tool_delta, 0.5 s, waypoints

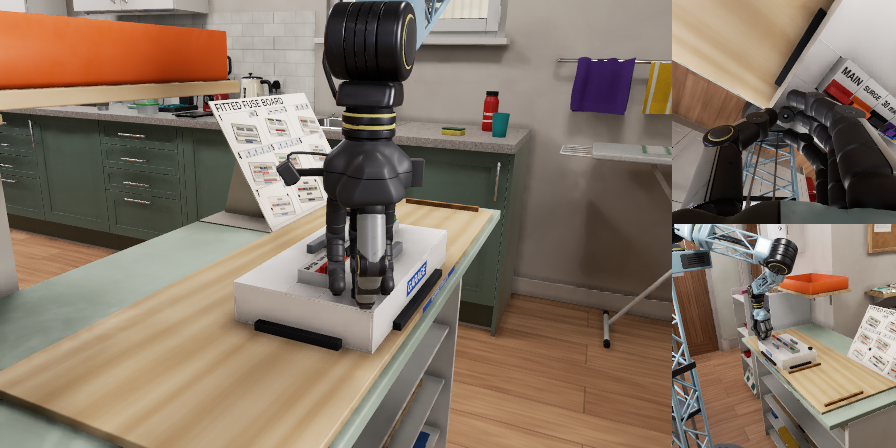R 38 258 613, 0 100 1, -9 -1 100, 22, tips 0 -20 176, 30 12 176, 0 24 179, -30 10 175. Camera 352, 1 29 96, 100 -2 0

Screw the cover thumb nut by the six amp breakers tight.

R500503466500500498515t500491500i500515502m500505500r500517502
